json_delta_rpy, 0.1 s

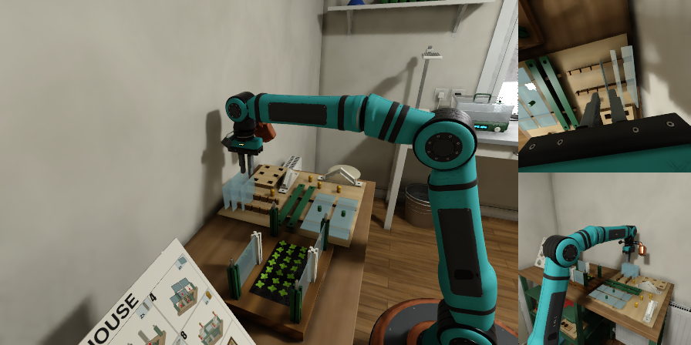R 781 -130 150, 0 0 -100, 100 -10 0, 18. Camera 423 697 620, 31 -83 -47, -94 -33 -4

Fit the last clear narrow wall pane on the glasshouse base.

{"arm": {"position": {"x": 0.0, "y": -0.2, "z": -2.2}, "rotation": {"roll": 0.1, "pitch": 0.0, "yaw": 0.2}}}
